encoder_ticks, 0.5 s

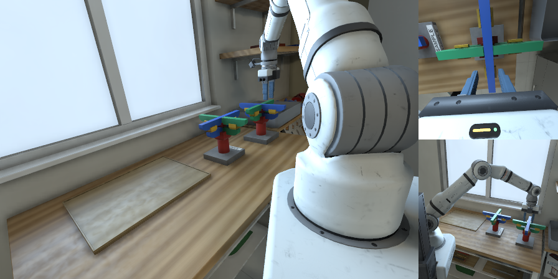R joints 75 42 74 1 64 -53, 225 -627 217, 1 -1 -100, -39 -92 1, 42. Torso joints 481. Base. Camera 150 319 371, 36 -87 -35, -93 -35 -11
2907,2521,2888,2056,2773,1447,42,481,0,0,2048

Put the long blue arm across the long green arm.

2914,2399,3014,2057,2775,1439,104,481,0,0,2048
